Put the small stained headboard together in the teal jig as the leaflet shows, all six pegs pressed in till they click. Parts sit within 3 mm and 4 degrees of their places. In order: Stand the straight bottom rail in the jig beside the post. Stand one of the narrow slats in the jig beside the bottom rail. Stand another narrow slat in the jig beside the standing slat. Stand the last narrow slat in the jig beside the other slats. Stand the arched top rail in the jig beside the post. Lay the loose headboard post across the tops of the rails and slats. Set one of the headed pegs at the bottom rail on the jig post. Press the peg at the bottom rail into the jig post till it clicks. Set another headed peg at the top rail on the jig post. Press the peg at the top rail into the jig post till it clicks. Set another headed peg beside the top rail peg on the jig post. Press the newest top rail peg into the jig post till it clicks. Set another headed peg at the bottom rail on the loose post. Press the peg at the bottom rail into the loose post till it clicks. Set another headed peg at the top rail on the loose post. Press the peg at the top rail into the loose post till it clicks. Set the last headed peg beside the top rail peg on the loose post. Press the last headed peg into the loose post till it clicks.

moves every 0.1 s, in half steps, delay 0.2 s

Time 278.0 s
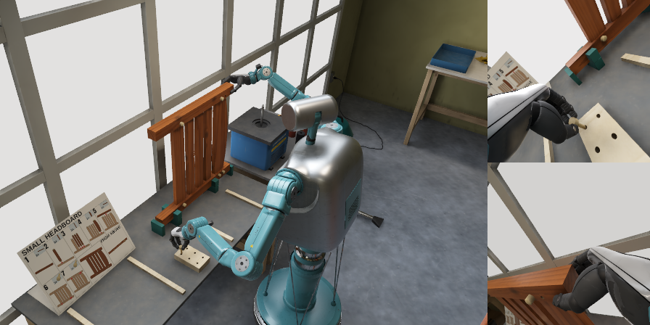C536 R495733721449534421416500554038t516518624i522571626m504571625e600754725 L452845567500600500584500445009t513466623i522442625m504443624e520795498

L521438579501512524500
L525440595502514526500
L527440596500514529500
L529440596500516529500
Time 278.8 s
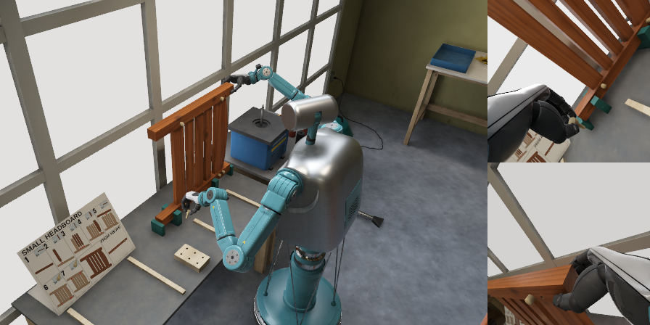C536 R495733721449534421416500554038t516518624i522571626m504571625e600754725 L460818599467594503568527432009t514465623i521441626m504443624e511805517

L534438589500516531500
L537436586502516530500
L539434586502516530500
L541432583502518530500
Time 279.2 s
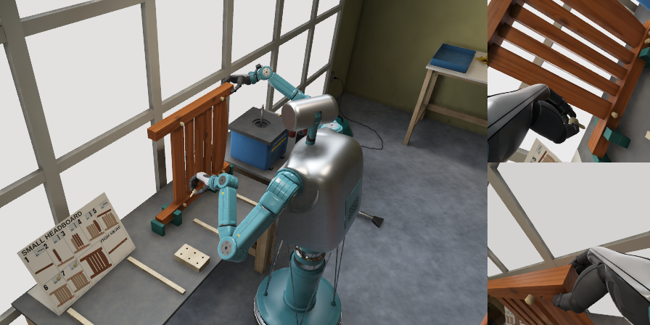C536 R495733721449534421416500554038t516518624i522571626m504571625e600754725 L466804618447584509553541425009t515465623i521441626m504443624e507809535

L544432579503518532500
L545432576503518532500
L547432574503518532500e485484573
L549430573503516532500e485478573
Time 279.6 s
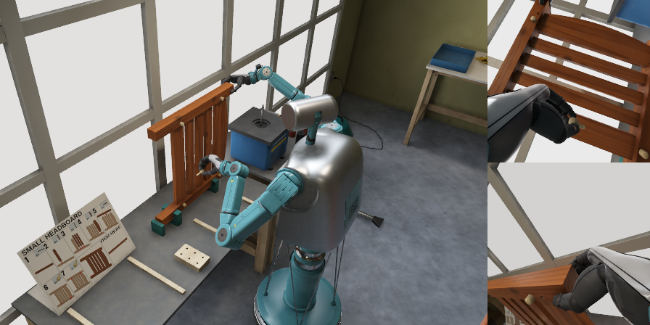C536 R495733721449534421416500554038t516518624i522571626m504571625e600754725 L475789636431570518532552421009t515465623i521441626m504443624e504809552

L549432573502516530500
L551432573502518530500
L551434573502518530500
L549432573503518532500
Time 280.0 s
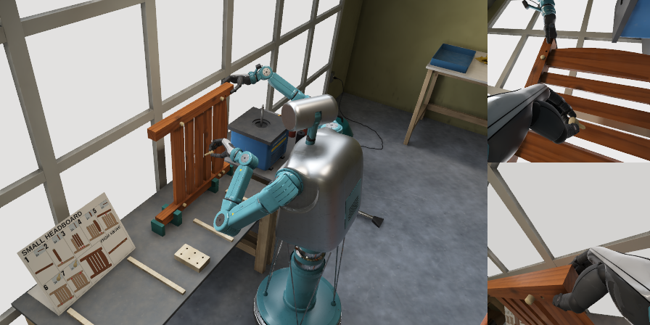C536 R495733721449534421416500554038t516518624i522571626m504571625e600754725 L484774652420553527510558419009t515465623i521441626m504443624e502804567

L549432575503516532500e492460565
L549434575502516530500t505477491i499521491m501505498e493456563
L549434575502516530500t505474489i499523489m501506497e497454560
L547434576502518530500t505471487i499525488m501507497e498452556
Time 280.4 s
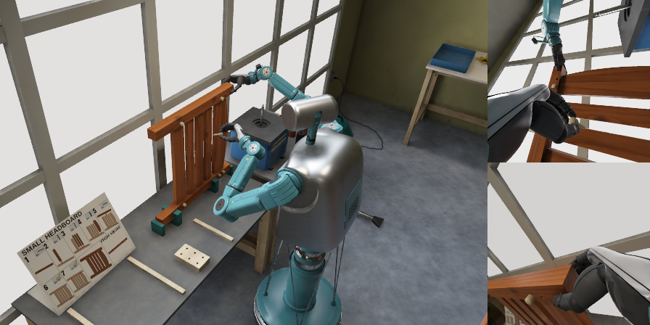C536 R495733721449534421416500554038t516518624i522571626m504571625e600754725 L495759668413533538487559420009t515465623i521441626m504443624e501796582

L547436576502518530500t505470486i498526487m500508496e495446554
L545438574504516528500e482424547
L542442571504516526500e472402539
L525454560503514522500e475408526
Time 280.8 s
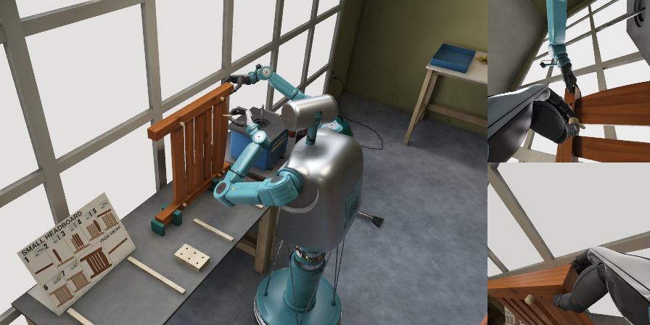C536 R495733721449534421416500554038t516518624i522571626m504571625e600754725 L505745684413513548466555424008t515465623i522441625m504444623e500784593

L507470543501510514500e481432514
L495486526t506472487i497524488m501506497e487456505
L492496512t506475490i497522490m501505498e490472500
L495500503500500500500t505482494i498518493m501502499e491480496
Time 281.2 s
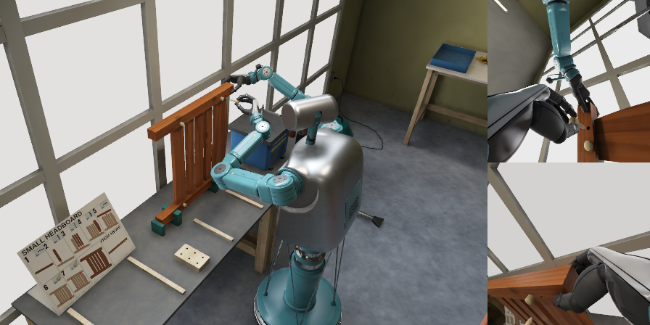C536 R495733721449534421416500554038t516518624i522571626m504571625e600754725 L509735696416500555453550428007t514465623i523441625m504444623e496769597

Lt504482494i500518493e493484497
hold
Lt502482494m500502499
hold
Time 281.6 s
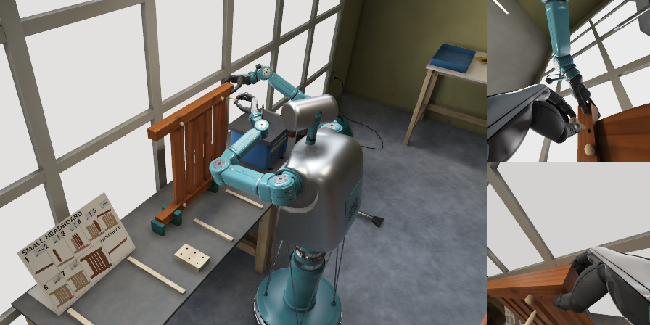C536 R495733721449534421416500554038t516518624i522571626m504571625e600754725 L509735697416500555453550428009t517466624i522441626m505444623e494765597

hold
L491500504500500502500t502481493i498518493m500503499
L483500508500498502500
L482500510500498502500
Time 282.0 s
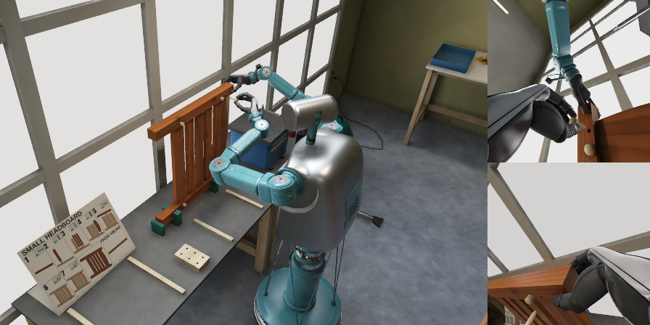C536 R495733721449534421416500554038t516518624i522571626m504571625e600754725 L508735697416500555453550428009t516466624i522441626m504444623e494765597

L488498509
L491498506
L495500503
hold
